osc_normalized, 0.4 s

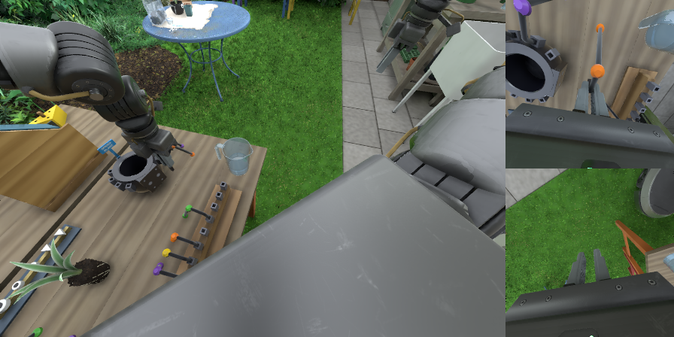R 395 -704 263, 12 7 -99, -53 84 0, 16. L 485 36 142, -1 -1 -100, -75 -66 2, 7. Base. Camera 110 -36 552, 46 -28 -84, -51 -86 0

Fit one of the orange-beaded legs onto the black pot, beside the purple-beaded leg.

[0.000, 0.000, 0.000, 0.000, 0.000, 0.000, 0.71, 0.232, 0.089, 0.009, 0.000, -0.013, -0.463, 1.00, 0.000, 0.000, 0.000]
